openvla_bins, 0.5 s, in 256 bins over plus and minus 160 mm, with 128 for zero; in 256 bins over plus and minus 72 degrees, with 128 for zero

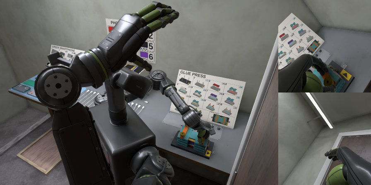R 35 -110 432, 73 -2 68, 28 -90 -33, 96, tips 15 -12 123, 21 106 124, 4 106 125, -13 107 122, -28 104 102. L 335 244 1068, 5 83 55, -76 39 -52, 34, tips 24 -20 125, 24 -70 125, 6 -69 125, -10 -40 66, -22 -39 60. Base. Camera 920, -4 -83 -55

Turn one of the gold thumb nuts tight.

128 127 129 128 128 128 255 128 128 128 128 128 128 128 128 128 128 128 128 128 128 128 130 144 104 128 128 128 81 128 129 128 128 128 128 128 128 128 128 128 128 128 128 128 128 129 128
